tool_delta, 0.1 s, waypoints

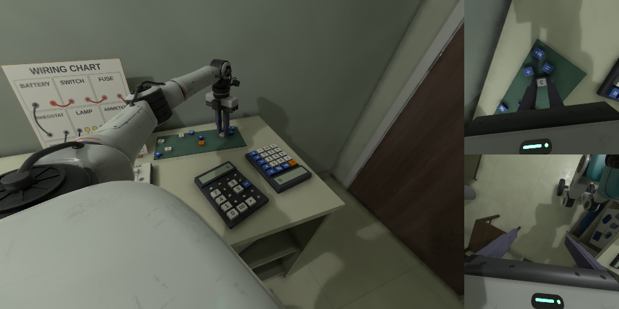R 444 112 -241, 0 100 0, -66 0 75, 128. L -41 411 645, 0 100 0, 82 0 -57, 24. Base. Head 49 40. Camera 437, 0 64 77, 100 0 0

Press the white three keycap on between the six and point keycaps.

R500500500 L500501492500500502476 B500500500 E499500
